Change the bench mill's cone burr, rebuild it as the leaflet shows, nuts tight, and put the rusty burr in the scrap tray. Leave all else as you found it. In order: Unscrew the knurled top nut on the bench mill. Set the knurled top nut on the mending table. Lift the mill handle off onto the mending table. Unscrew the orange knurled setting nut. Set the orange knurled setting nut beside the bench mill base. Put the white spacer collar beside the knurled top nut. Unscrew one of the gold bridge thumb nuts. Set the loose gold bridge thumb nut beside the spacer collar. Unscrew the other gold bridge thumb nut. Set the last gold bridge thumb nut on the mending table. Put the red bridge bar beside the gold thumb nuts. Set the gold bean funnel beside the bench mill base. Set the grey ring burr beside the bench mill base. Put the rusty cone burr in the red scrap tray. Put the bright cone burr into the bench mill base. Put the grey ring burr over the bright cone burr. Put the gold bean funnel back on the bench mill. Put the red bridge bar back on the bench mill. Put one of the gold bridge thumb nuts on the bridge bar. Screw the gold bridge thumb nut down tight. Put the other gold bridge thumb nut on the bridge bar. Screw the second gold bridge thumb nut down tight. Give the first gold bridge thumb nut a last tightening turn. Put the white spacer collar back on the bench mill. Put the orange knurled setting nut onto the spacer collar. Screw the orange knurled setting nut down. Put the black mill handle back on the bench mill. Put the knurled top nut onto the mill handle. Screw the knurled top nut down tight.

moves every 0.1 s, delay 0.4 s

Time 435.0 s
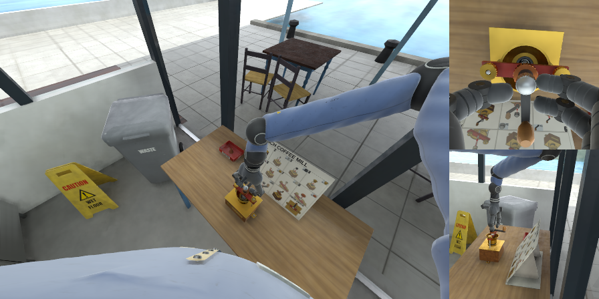C551 R527681340500600500430500571026t500475658i515523660m485523660e625551340

R484498476e489503506
R473497488e479504511
R472498499e479502511
R491502494t500505498
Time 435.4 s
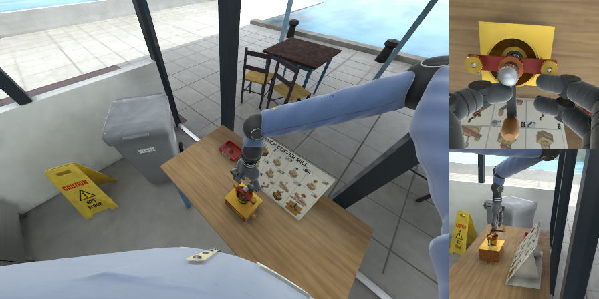C551 R525680343500600500430500571026t500475658i515523660m485523660e622550341

R516498489t500504499
R531501499t500501500
R530499518
R510499529t500499500e511496494
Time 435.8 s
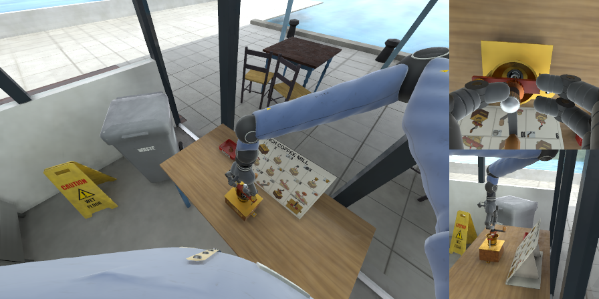C551 R517677338500600500430500571029t500472659i515523660m485523660e614548346

R489499526e491497505
R486499507e491499505
R495499484
R496498475
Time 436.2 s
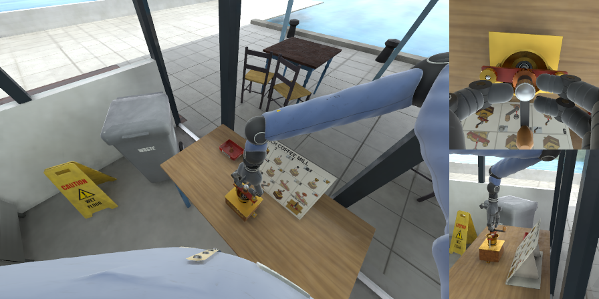C551 R526678339500600500430500572025t500476658i515523660m485523660e624549340

R485498474
R472499486
R471499498t500503500
R491500495t500504499e497500502
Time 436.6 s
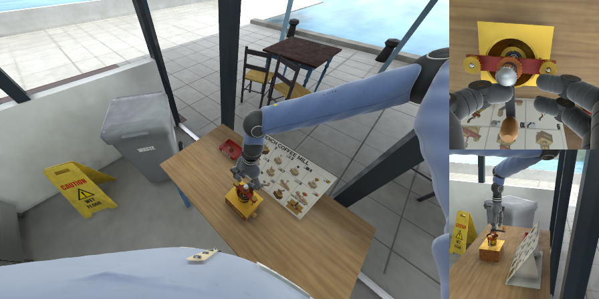C551 R525677343501600500430501571026t500475658i515523660m485523660e622546341

R516500489t500504499
R531499500t500501499
R530500517
R510498529t500499500
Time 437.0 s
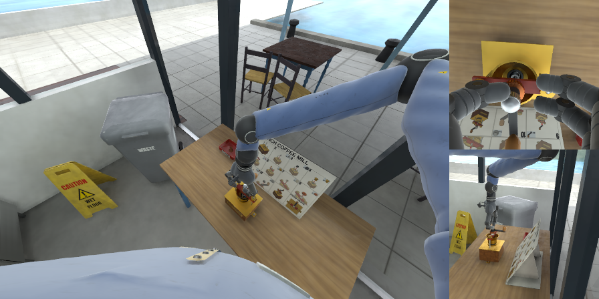C551 R517677338500600500430500571029t500472659i515523660m485523660e614549346

R490499527
R486499506e491499505
R494499485e500499500
R495498475e500502500
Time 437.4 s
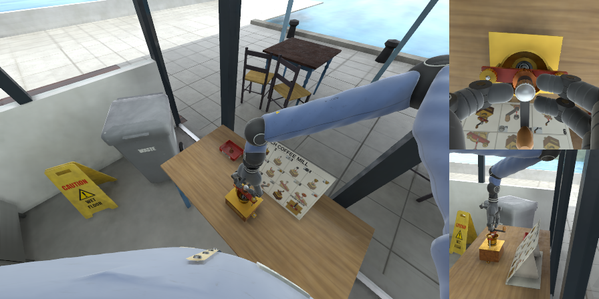C551 R527679339500600500430500572025t500476658i515523660m485523660e624550340

R485498474e490505505
R473499485e478506511
R472499498t500503499e478505511
R490498496t500504499e497501502
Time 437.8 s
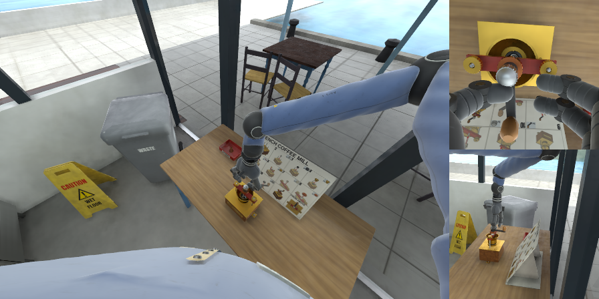C551 R525678343501600500430500571026t500475658i515523660m485523660e622547341

R513500488e518500491
R525501492
R521498504t500499500
R510497508t500499500
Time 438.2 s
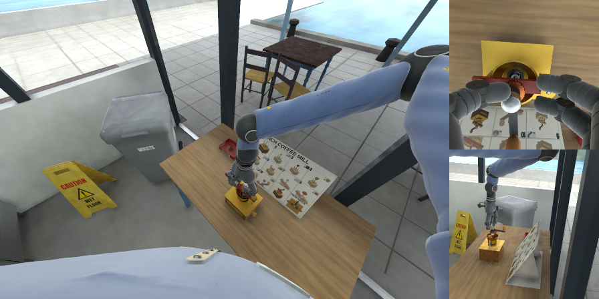C551 R517676338500600500430500571029t500472660i515523660m485523660e614547346

hold
hold
hold
R506499506
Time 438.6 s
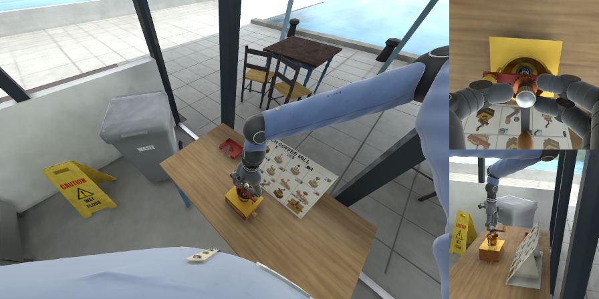C551 R524675337500600500430500572025t500476659i515523660m485523660e622546341

R511499513
R500499521
R487499522
R488499505
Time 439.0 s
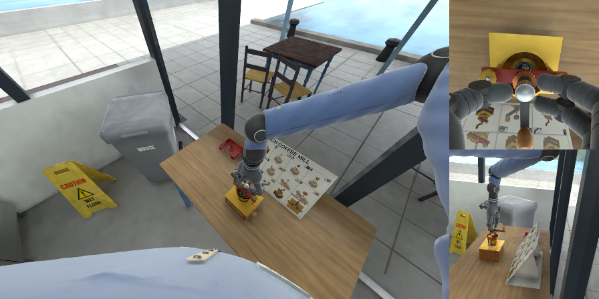C551 R525675337500600500430500572026t500475659i515523660m485523660e622546341

R496499485e501500499
R494499475e499501500
R484499475e489504506
R472499487e478505512
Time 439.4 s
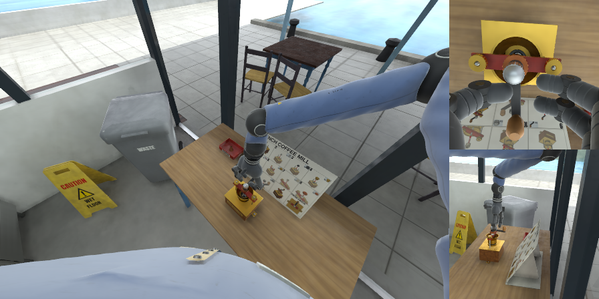C551 R525675345500600500430500572026t500475659i515523660m485523660e622546341

R472499498t500503499
R491500495
R515499489t500505499
R531499499t500501500
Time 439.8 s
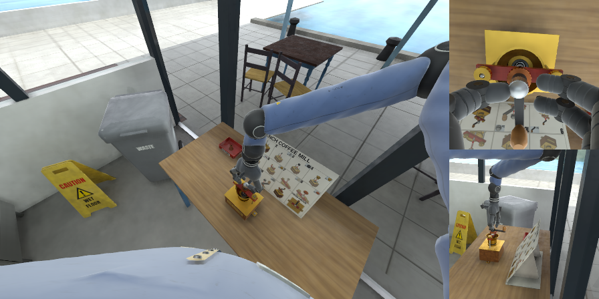C551 R522673338500600500430500571029t500473659i515523660m485523660e619543342

R531499517e532496483
R510499529t500499500e511495494
R489500527
R486500506
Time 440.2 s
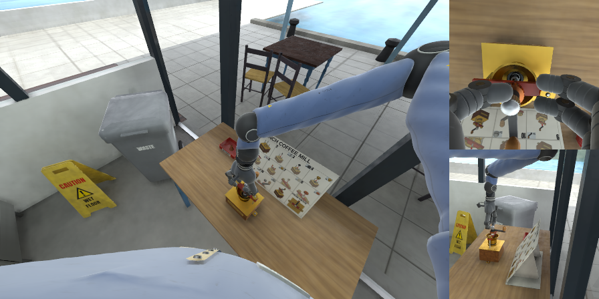C551 R521673336500600500430500572026t500476659i515523660m485523660e619545343

R495497485
R495499475
R485499474
R472499485
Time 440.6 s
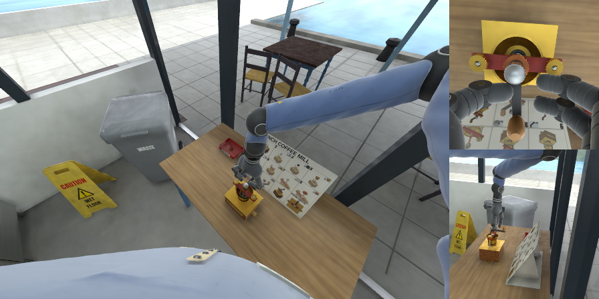C551 R525674345500600500430500572026t500475659i515524660m485523660e621544341

R471499497e477502512
R490500495t500504499e496499502
R515500489e520499490
R532500499t500501500e535499482
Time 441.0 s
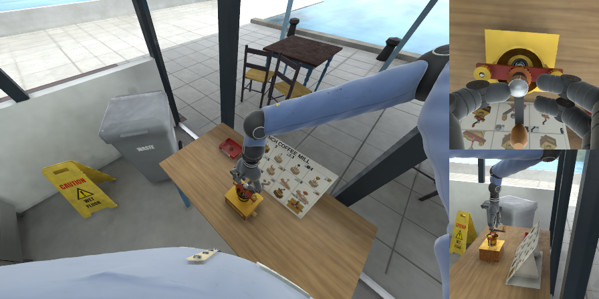C551 R522674338500600500430500571028t500473659i515524660m485523660e619545342

R531497519e532495483
R510500528t500499500e511499494
R489500526e492501505
R486499507
